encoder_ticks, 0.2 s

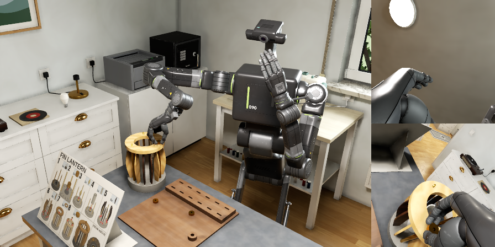R joints 111 70 -112 127 65 -107 126, 368 -388 1079, 1 -1 -100, 28 -96 1, 13, tips 17 32 123, 23 57 123, 6 65 125, -10 43 56, -22 42 51. L joints 29 -2 -18 136 -60 25 -168, 222 38 1453, -58 -62 53, -65 -4 -76, 96, tips 15 12 123, 21 -106 124, 4 -106 125, -13 -107 122, -28 -104 102. Torso joints 380. Base. Camera 1668 295 1885, -83 -35 -44, -39 92 0
3315,2846,776,3492,2784,825,3478,13,17,32,123,23,57,123,6,65,125,-10,43,56,-22,42,51,2375,2028,1845,3592,1362,2328,141,96,15,12,123,21,-106,124,4,-106,125,-13,-107,122,-28,-104,102,380,0,0,2048

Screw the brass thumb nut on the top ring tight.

3315,2847,776,3493,2786,826,3476,18,15,29,123,23,60,123,6,67,125,-10,43,56,-21,42,51,2375,2029,1845,3593,1362,2327,141,96,15,12,123,21,-106,124,4,-106,125,-13,-107,122,-28,-104,102,380,0,0,2048
